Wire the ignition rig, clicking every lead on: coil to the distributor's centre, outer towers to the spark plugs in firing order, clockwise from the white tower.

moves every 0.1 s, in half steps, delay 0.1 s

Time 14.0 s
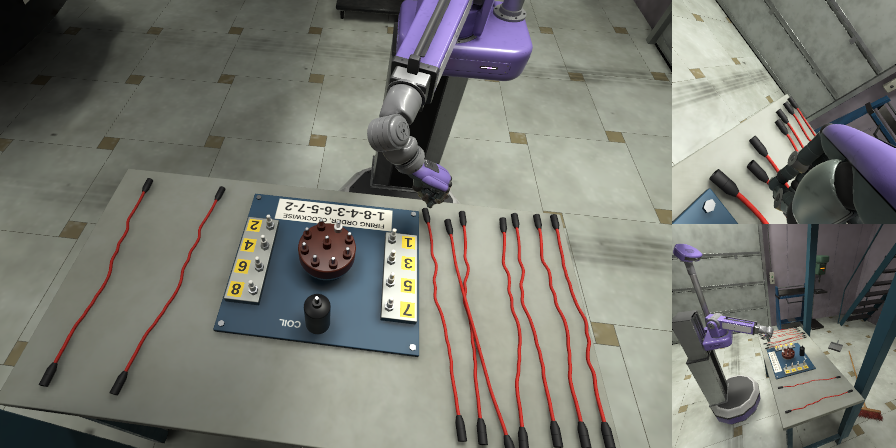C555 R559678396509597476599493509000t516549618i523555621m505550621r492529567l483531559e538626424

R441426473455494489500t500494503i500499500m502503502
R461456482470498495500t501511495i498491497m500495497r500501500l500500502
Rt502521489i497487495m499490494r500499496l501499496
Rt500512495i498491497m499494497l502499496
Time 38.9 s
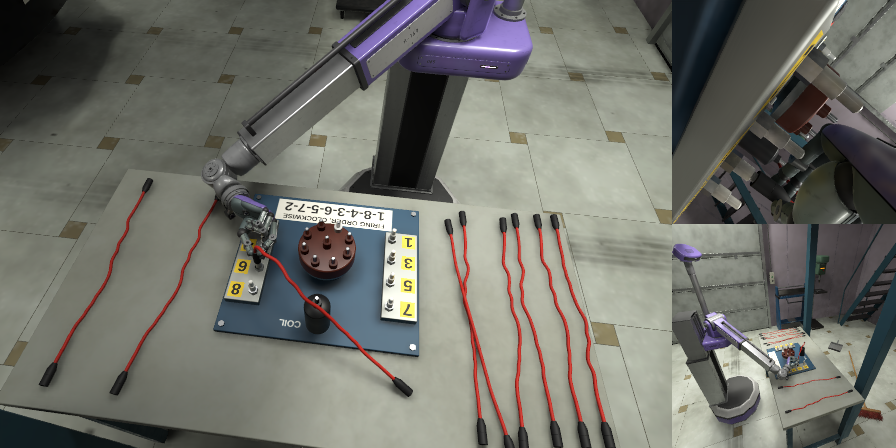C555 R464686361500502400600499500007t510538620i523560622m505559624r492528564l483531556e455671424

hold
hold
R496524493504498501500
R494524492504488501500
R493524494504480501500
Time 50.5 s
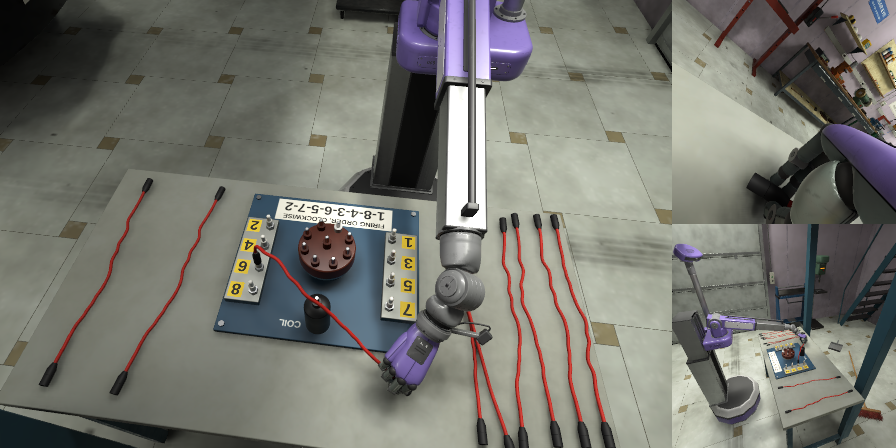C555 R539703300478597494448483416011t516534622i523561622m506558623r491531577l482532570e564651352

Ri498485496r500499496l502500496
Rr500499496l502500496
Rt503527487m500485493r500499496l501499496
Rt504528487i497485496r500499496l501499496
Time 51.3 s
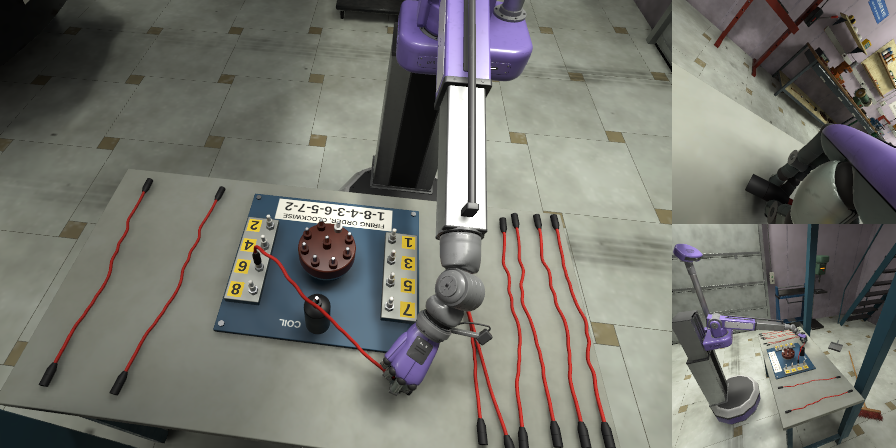C555 R539703300478597494448483416009t515534622i524559622m508557623r492528569l483530559e564651352

hold
hold
Rr500500497l500501499
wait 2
Rt503528488i497487496m497486494r500501500l500500502
Rt502515494i498495499m498495497r500501505l500501504
Rt500500498i499505500m499506499r499503508l500501511
Rt500494500i499508501m500510500r499502510l500500508
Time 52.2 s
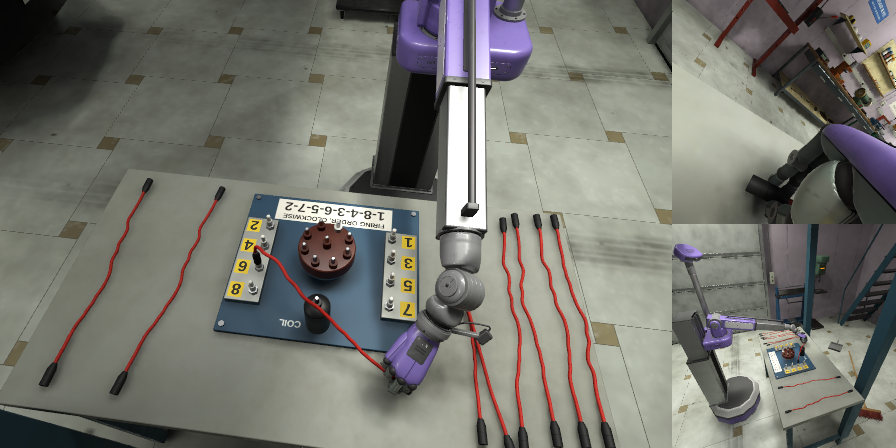C555 R539703300478597494448483416010t515534622i524559622m506558623r492529568l483532559e564651352

Rt500493500i500508500m500510500l499500506
Ri500505500m500506501r500501504
Ri500502500m500501500r500501503l500501505
Rt501500500i500500499
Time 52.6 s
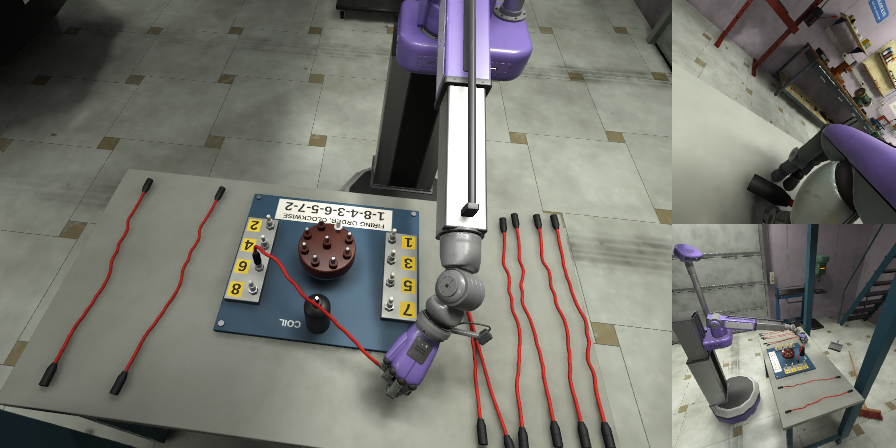C555 R539703300478597494448483416025t515528622i524568623m507568623r491531576l482532566e564651352

R499496504i500499500
R497492505t500501500
R497490505
hold
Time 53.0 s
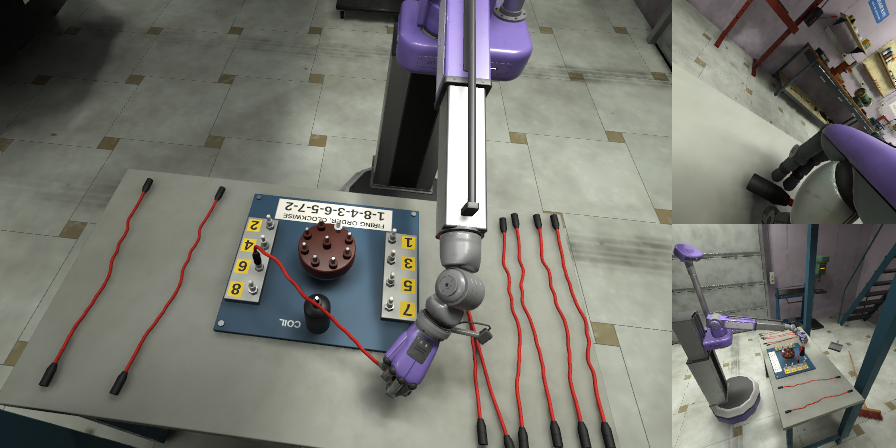C555 R539702300478597494448483416024t515528622i524567623m506567623r491531579l482532570e564651352

hold
hold
Rt500503500i500494499m500496500
Rt500505500i500493499m500495500
Rm500495500
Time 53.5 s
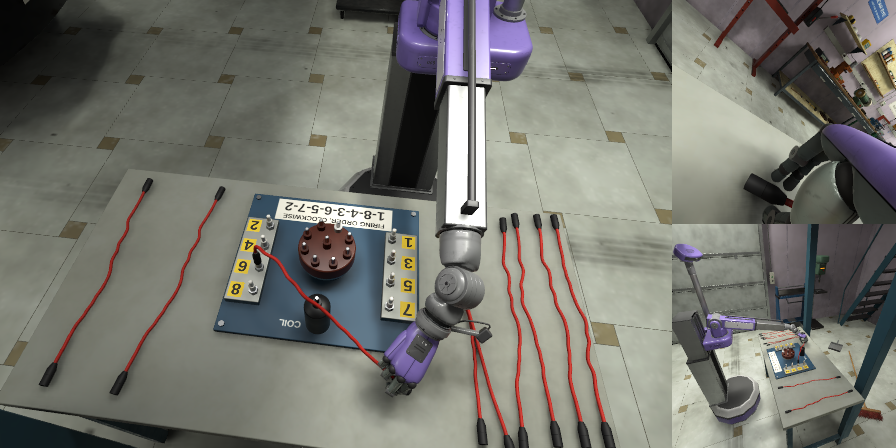C555 R539702300478597494448483416022t515529622i524566623m506567623r491531579l482532570e564650352

Rt500504500m500495500
Rt500504500i500498500m500495500
Rt500499500i500503501m500495500
Rm500495500
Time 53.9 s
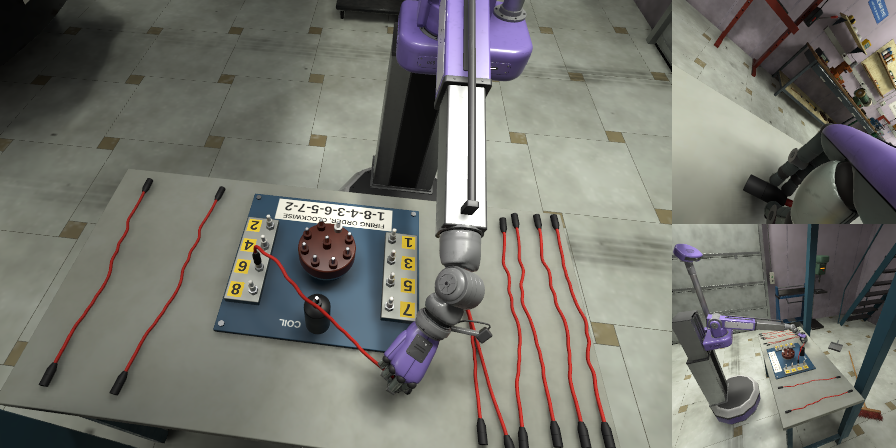C555 R539702300478597494448483416012t515533622i524561623m506559623r491531579l482532570e564650352

Rt501506498i499498500m500497499r500500499
Rt502516494i499492498m499495497r500499496l501500498
Rl501499496
Rt501514495m499494497r500499496
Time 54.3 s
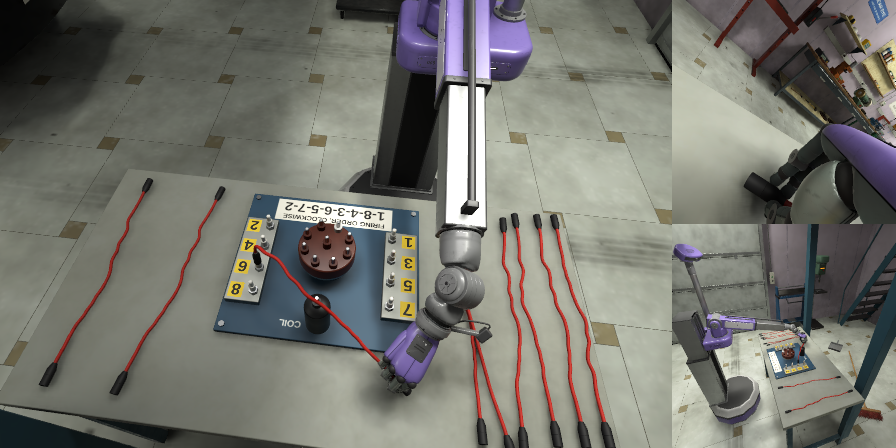C555 R539702300478597494448483416009t515535621i524561622m506557623r491531577l482532569e564650352

Rt502516494i498492498m500492496r500499496l501499496
Rt502518493i498491498m500491496r500499496l501500496
Rr500499496l501500496
Rt502518492i499490497m499490495r500499496l501500496
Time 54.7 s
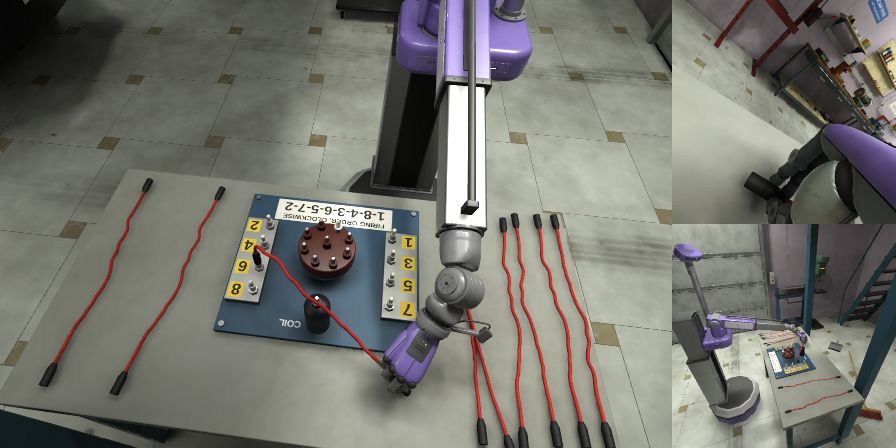C555 R539702300478597494448483416008t515536621i523561623m506558623r491530573l483531564e564650352

Rt502519492r500499496l501500496
Rr500499496l501500496
R498486501r500499496l500500497
R497466503r500500496
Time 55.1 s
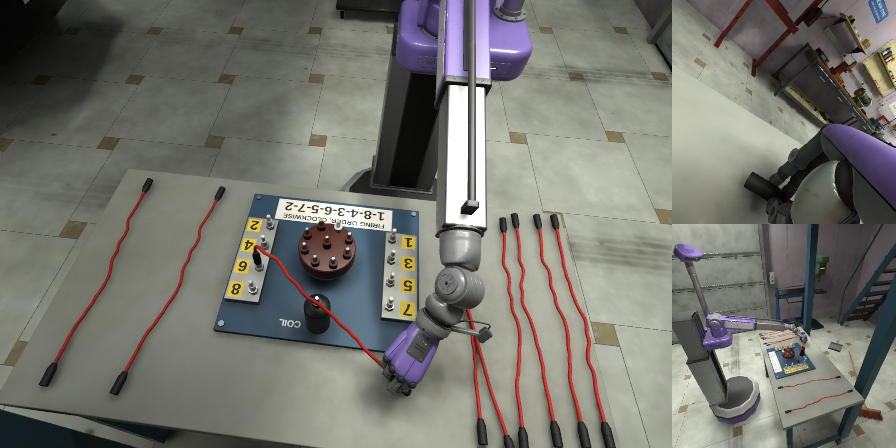C555 R539702300478597494448483416008t515536621i524560622m506558623r492529569l484531559e564650352

R488448516501498504500
R475438533505496512500r500500497
R462440554511492523500
R451448572514486534500
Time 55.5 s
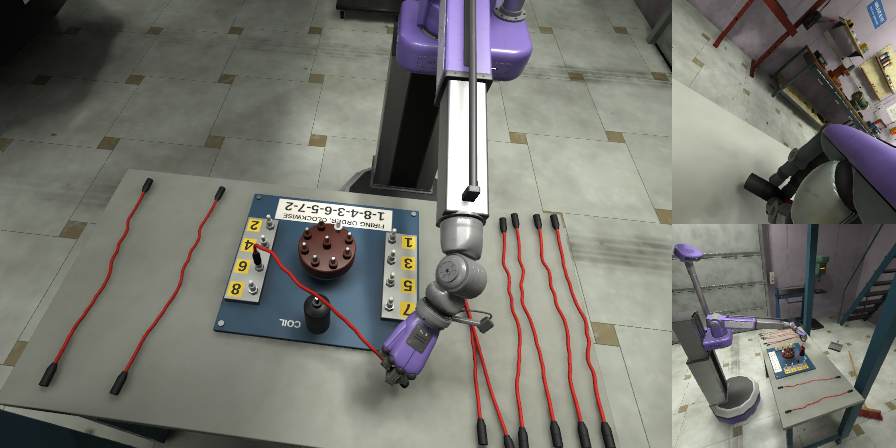C555 R535691305472596496451483414007t515536621i524560622m506557623r492528566l483531557e562640358

R446458584519484540500t503521491i498489497m499489495r500501497
R443458587520484542500t503524489i497488496m499487494
R444460585520486542500t504526487i497486496m499486493
R445460587520486542500r500500498
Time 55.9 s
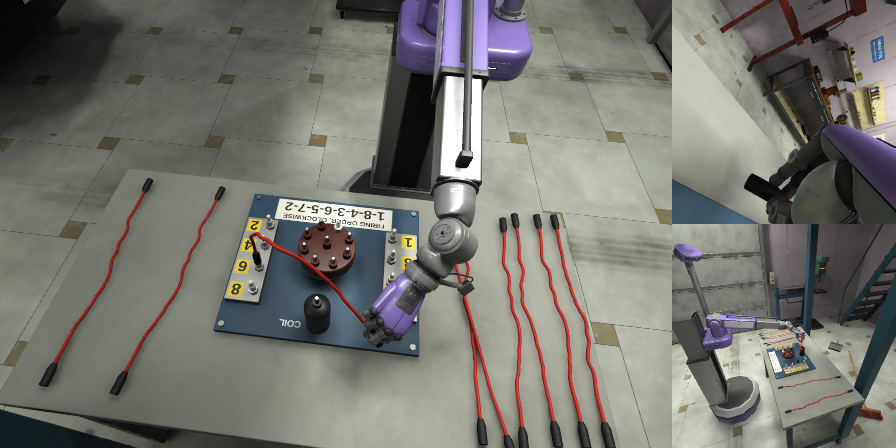C555 R523681322446584503467482407007t515537621i523559622m505557623r492529564l483531556e559636374

R448462586520486542500
R448462584521486540500t504527487m501486493
R449464580519486538500
R453466575518488535500
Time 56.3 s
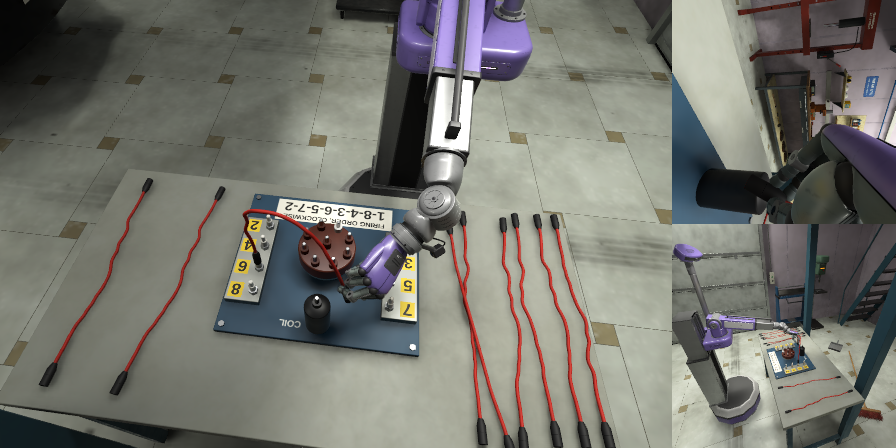C555 R512674338425566507480487403006t515537621i523559622m504557622r492529564l483531556e557635386

R456470567517490531500t504525489i498488496m500487494
R463476557516492527500t503520491i499491497m499489495
R468490546513494522500
R473510533509496515500t502521491
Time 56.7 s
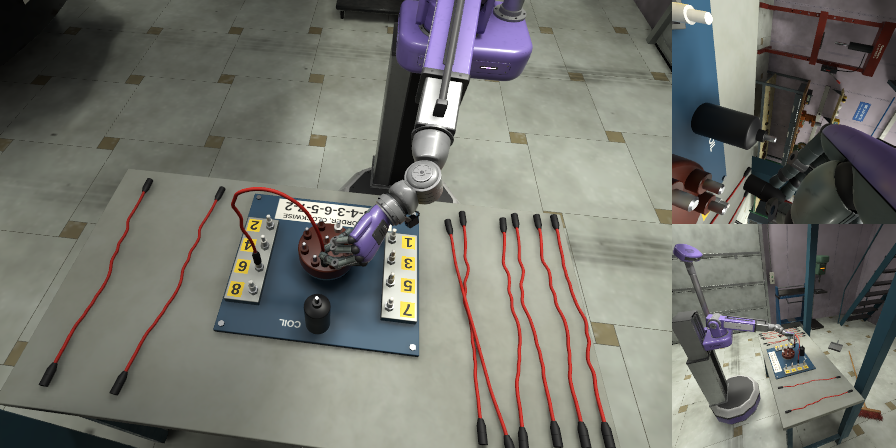C555 R502667352411546507491496400006t515536622i523558622m507557623r492529564l483531556e553635400

R481516518504498507500
R490508508
hold
hold
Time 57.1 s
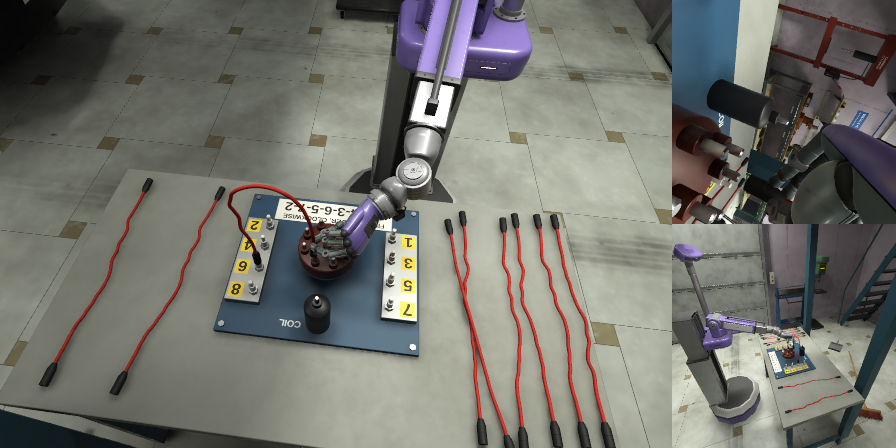C555 R498668356408539506493500400006t515536622i524558622m505557623r492529564l483531556e551638404

hold
R502502500
R504506501
R503508503
R501508502
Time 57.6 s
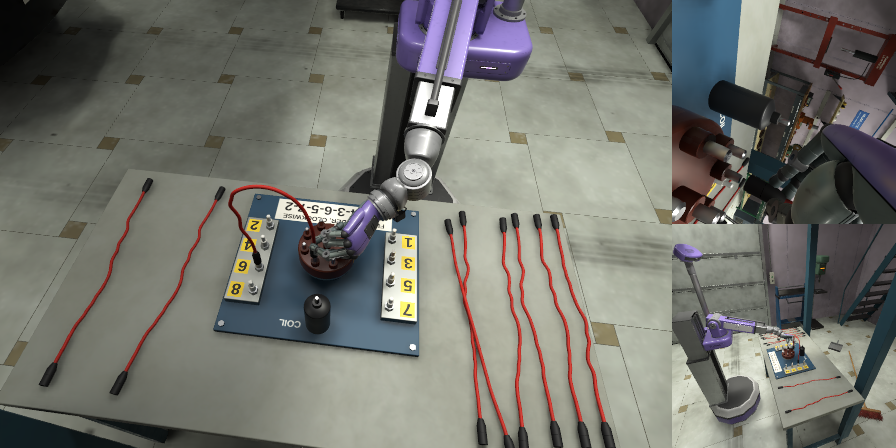C555 R499670356408539507493500400006t515536622i524558622m505557623r492529564l483531556e551639404

R500508502
R500510502
hold
hold
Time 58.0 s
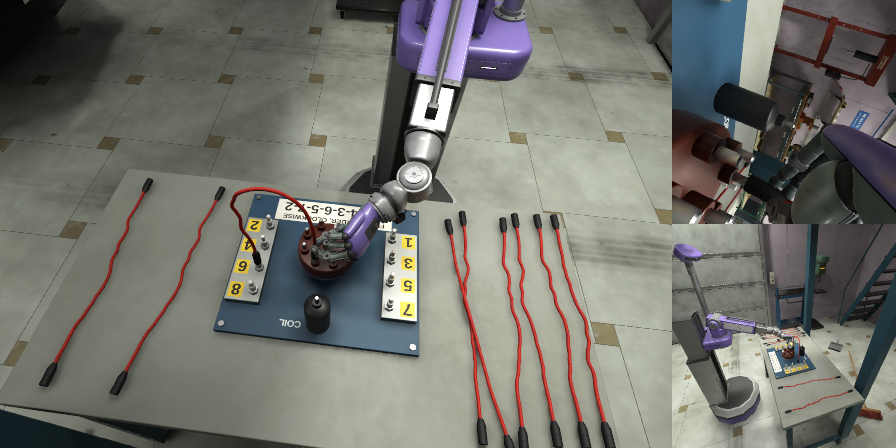C555 R499671356408539507493500400006t515536622i524558622m505557623r492529564l483531556e551641404

hold
R498504500503498497500t505532484i497485495m500483492r500500499l501500502
R498510500503498495500t507542474i496478491m499477487
R496516499503498495500t509545470i495477490m500476485
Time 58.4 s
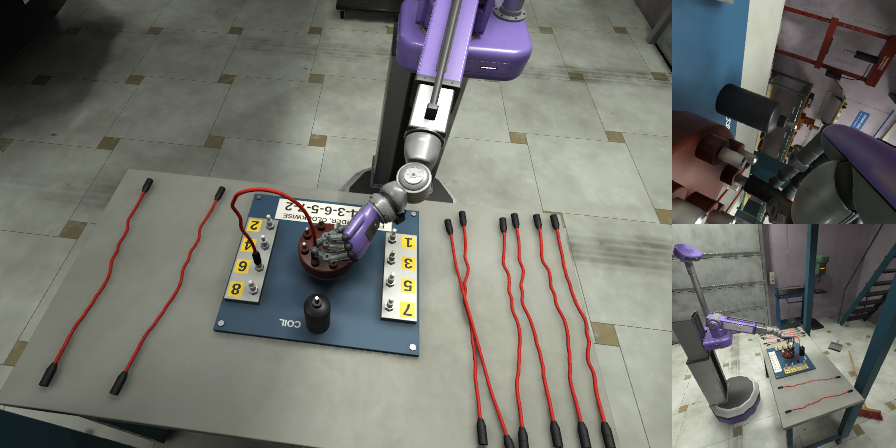C555 R499672356408540506494501400006t514536622i524558622m505556623r492529564l483531556e551641404

R496522499t511548463i496474487m500473482l500500501
R494522499t512551457i495470485m498470479
R493524502t513553453i493470484m498468477
R493526504500492498500i494470484
